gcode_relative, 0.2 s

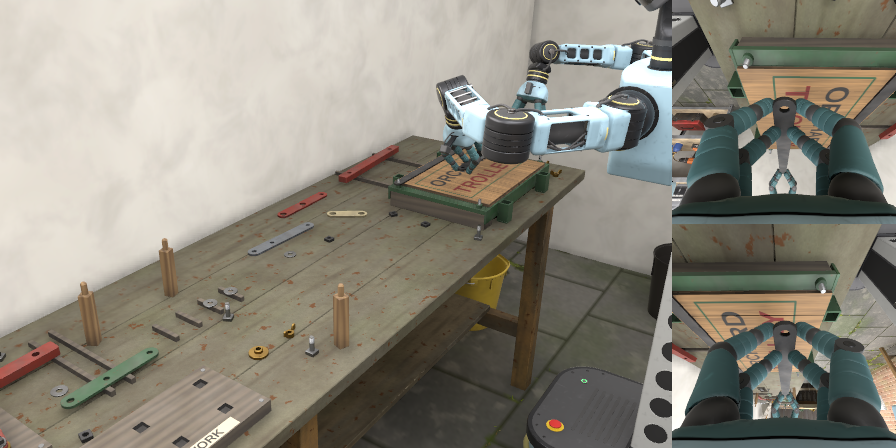R 436 -184 979, 1 42 -91, -100 1 -1, 18, tips 18 -16 130, 19 18 131, -19 12 131, -19 -10 132. L 438 176 979, 0 -41 -91, 100 -1 0, 18, tips 18 17 131, 19 -17 130, -19 -11 132, -19 11 131. Base. Camera -288 1703 1593, 54 -73 -42, -80 -59 -1

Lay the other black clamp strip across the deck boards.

T1 G91 G1 X-24.7 Y0.6 Z-19.3 A-0.2 B-0.1 C0.0 S2.8
T2 G91 G1 X-24.3 Y-0.3 Z-19.3 A0.0 B0.0 C0.0 S2.9
